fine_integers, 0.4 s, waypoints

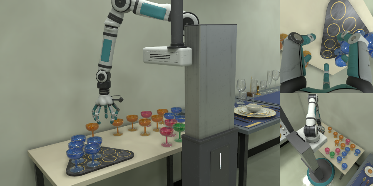R 399 321 934, 1 1 -100, 24 97 1, 100, tips 0 -58 146, 55 -18 146, 34 47 146, -34 47 146, -55 -18 146. Base. Camera -978 1059 1398, 80 -57 -20, -59 -81 -3
39933,32122,93415,3734,31149,118,9986,0,-5798,14628,5503,-1775,14630,3394,4691,14615,-3381,4701,14610,-5507,-1798,14614,0,0,0

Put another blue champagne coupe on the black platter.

36235,17053,92583,3737,31159,33,10030,0,-5790,14630,5542,-1777,14632,3409,4728,14616,-3394,4737,14612,-5539,-1819,14616,-8,-11,-1
